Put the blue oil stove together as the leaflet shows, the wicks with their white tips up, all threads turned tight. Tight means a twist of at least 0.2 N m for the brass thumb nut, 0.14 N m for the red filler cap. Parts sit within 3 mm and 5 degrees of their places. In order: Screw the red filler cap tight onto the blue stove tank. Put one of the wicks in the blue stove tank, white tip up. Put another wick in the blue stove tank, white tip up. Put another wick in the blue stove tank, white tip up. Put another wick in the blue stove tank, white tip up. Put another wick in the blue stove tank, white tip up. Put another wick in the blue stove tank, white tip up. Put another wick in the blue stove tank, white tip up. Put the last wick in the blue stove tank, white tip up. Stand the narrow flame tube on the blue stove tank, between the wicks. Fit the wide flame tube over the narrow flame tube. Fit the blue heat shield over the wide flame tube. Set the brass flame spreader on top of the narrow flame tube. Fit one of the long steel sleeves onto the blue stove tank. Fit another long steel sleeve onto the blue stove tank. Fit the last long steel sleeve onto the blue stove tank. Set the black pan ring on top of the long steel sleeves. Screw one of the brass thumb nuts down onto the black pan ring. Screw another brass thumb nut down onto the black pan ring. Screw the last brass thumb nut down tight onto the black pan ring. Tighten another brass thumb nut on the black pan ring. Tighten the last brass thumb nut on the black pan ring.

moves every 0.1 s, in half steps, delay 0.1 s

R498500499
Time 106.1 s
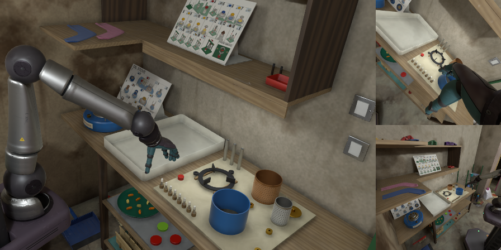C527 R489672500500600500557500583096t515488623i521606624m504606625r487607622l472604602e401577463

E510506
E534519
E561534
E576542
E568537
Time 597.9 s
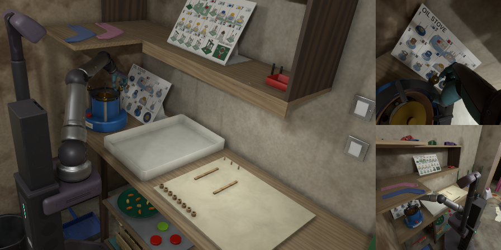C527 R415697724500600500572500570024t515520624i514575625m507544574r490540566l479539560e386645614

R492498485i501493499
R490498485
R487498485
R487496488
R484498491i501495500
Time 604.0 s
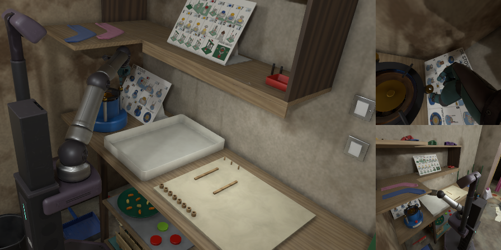C527 R416687730500600500485500599023t515520624i515573625m507544574r490540566l479539560e410647616

hold
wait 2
Rt500497501i501505501m499500503
Rt500488502i500515502m499502518
Rt500477501i503523501m498521540
Rt500473498i507524498m498553544
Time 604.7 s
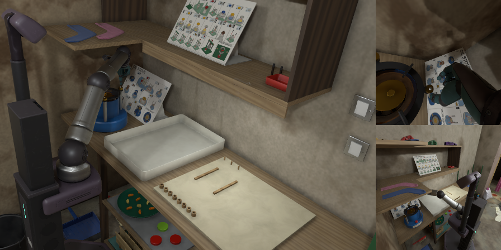C527 R416687730500600500484500599031t515516626i515580627m506543581r490540566l479539560e410648616

Rt501480496i506516497m500552528
Ri506509498m502539509
Rt500496499i503504499m502518501
Rm501508500
hold
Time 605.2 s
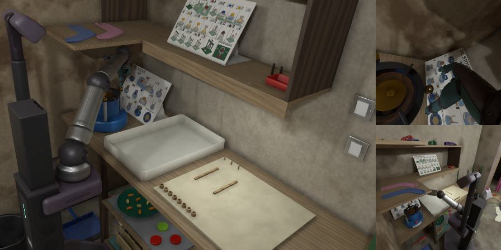C527 R416687730500600500484500599096t515488623i523606624m506604626r490540566l479539560e410648616

Rt500503501i500498501m500500499
R500502494t500512502i500488501m500488500
R500510494t500511501i500489500
R497516494t500512500i500490499m500488500
R497518494t500509500i500491500m500488500
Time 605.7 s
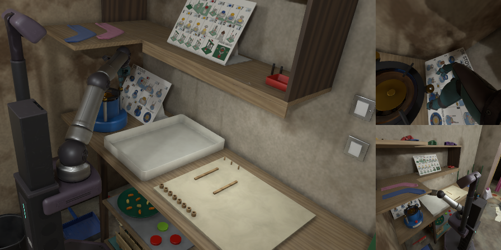C527 R416688729500600500484500599080t515499625i523592626m506595626r490540566l479539560e410647616

R497518494t500512500i500488500m500488500
R498516496t500513500i500488500m500488500
R500516497t500511500i500489500m500488500
R500516497t500509500i500495500m500495500
R500516497t500502500i500496500m500495500
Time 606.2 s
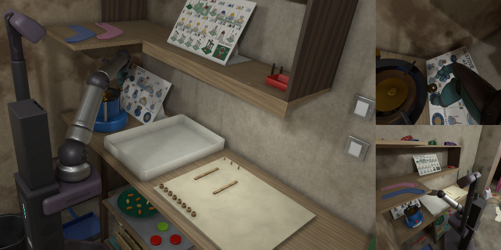C527 R416692729500600500484500599045t515516625i523575626m506576626r490540566l479539560e410646615

R500512497t500503500
R500512497t500502499i500497499m500497499
R498514496t501508499i500496499m500496499r500500498l500501498
R498512496t500501500i500501500m501500500r499500500l500501500
Rr500500501l500500501
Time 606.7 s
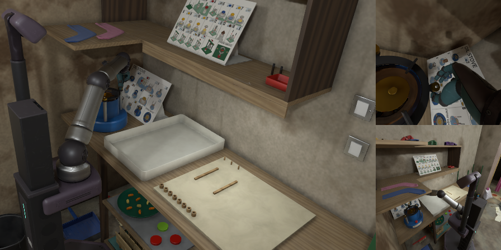C527 R416696729500600500484500599033t515523624i523571625m506571625r490540565l479539559e410646615

R500500497r500500501
Rm500501500
Rt500499500
hold
Rt500505500i500495500m500495500
hold
Rt500505500i500495500m500495500
Rt500504500i500495500m500495500
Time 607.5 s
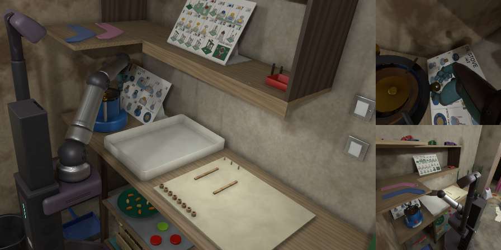C527 R416696729500600500484500599030t515524624i523570625m507570625r490540566l478539560e410646615

Rt500504500i500495500m500495500
Rt500504500i500495500m500495500
Rt500499500i500495500m500495500
Rt500507498i500497499m499497499l500500499
Rt502521493i499491497m499491496r500500497l501500497
Rt503533487i498486495m499486493
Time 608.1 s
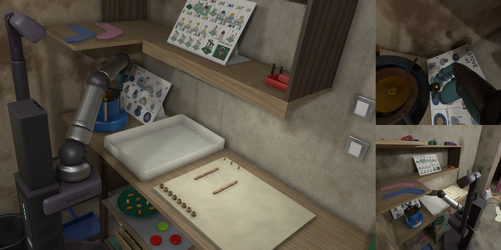C527 R416696729500600500484500599021t515527625i524563626m506563626r490540566l478539560e410646615

Rt504534485i497485494m499485492r500500497l501501497
Rt504534486i497484494m499484493r500500497l501500497
R500496497500504500500r500500497l500500498
R501496499500512500500r500500497l500500498
R501496499501520499500m501485493r500500497l500500498
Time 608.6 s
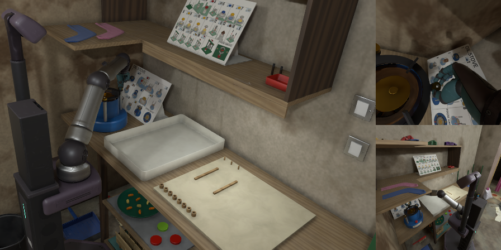C527 R416697729500600500484500599017t515530624i524562625m505562625r490540561l479539555e410646615

R501496499501526499500
R501496499501530499500i497484494r500501498l500501498
R500496497500530500500
R501496499500530500500
R503496497500530500500t508534485r499501499l500501499
